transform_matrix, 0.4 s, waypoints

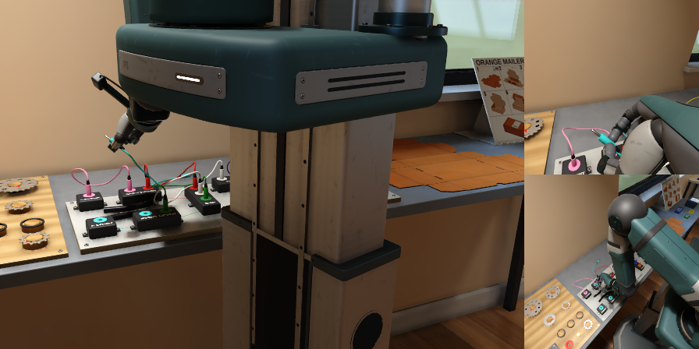R -10 -444 147, 36 -52 -77, -79 -61 5, 0, tips 18 37 106, 19 55 108, 7 45 63. Base. Camera 412 522 426, -60 -74 -31, -78 63 2
matrix: 0.497 -0.791 0.356 -0.010 -0.596 -0.610 -0.523 -0.444 0.631 0.047 -0.774 0.147; gripper: 0.000; thumb: 0.018 0.037 0.106; index: 0.019 0.055 0.108; middle: 0.007 0.045 0.063
base: 0.000 0.000 0.000

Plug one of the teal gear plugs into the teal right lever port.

matrix: 0.496 -0.791 0.359 -0.011 -0.595 -0.611 -0.523 -0.443 0.633 0.046 -0.773 0.147; thumb: 0.019 0.047 0.101; index: 0.022 0.042 0.098
base: 0.021 0.001 0.052
